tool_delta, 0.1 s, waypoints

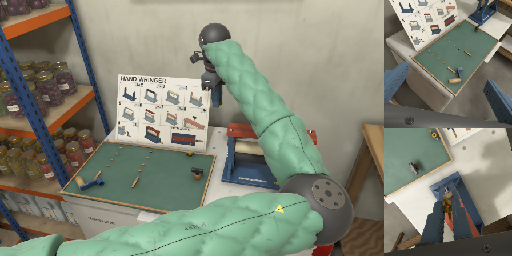R 57 439 764, 4 100 8, 49 -8 87, 13. L -633 353 707, 76 59 26, 29 4 -96, 110. Base. Camera 735, -3 58 82, 100 6 0

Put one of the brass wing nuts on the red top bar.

R407529498492499534488 L500500500500500500500 B500500500
